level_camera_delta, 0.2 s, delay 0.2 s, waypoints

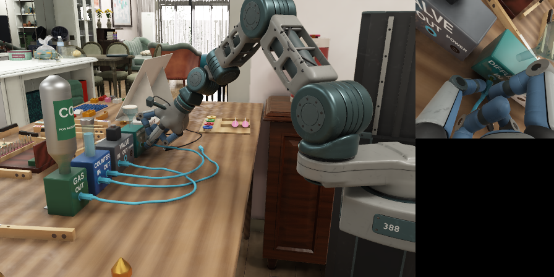R -175 341 1062, -63 76 18, 28 0 96, 8, tips 0 -10 157, 21 0 125, 0 17 160, 24 0 98. Base. Camera 380, 0 29 96, 100 0 0

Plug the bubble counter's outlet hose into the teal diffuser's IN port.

R497500499500500500492t500510495i500500500m500485493r500500500 B500500500
